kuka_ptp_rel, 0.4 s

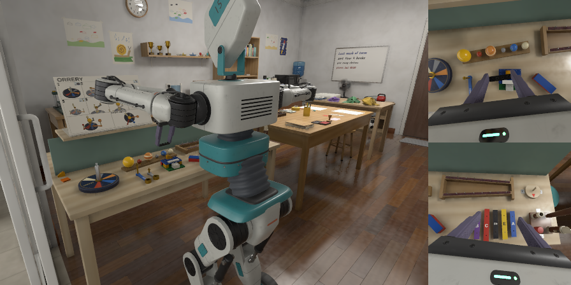R joints 90 92 -84 134 -109 76 53, 420 -386 180, 49 -8 -87, -15 -99 0, 106. L joints 102 30 -101 117 -105 82 94, 461 93 144, 37 3 -93, 9 -100 0, 63. Torso joints 313. Base. Camera -613 667 517, 73 -62 -30, -65 -76 0

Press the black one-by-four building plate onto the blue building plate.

L: PTP_REL {A1 -5.69, A2 -5.29, A3 -3.69, A4 -2.24, A5 -7.42, A6 -4.80, A7 -1.10}
L: GRIP(52.5)
